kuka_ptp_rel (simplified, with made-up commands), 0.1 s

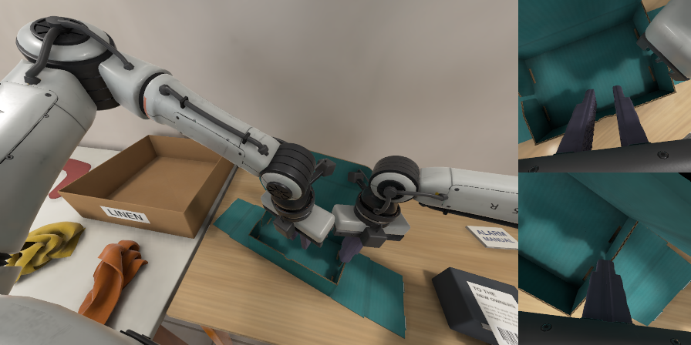R joints 100 29 -106 104 -85 77 -121, 434 -97 73, 1 0 -100, 26 -97 0, 0. L joints 117 21 -114 120 89 -59 74, 407 21 123, 26 -15 -95, -40 -92 4, 24. Torso joints 310. Base. Camera 150 31 512, 74 28 -61, 36 -93 0

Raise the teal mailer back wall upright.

R: PTP_REL {A1 0.01, A2 -0.06, A3 0.00, A4 -0.03, A5 0.01, A6 0.02, A7 0.03}
L: PTP_REL {A1 -0.70, A2 1.38, A3 -0.01, A4 -3.23, A5 4.11, A6 -2.55, A7 -3.73}
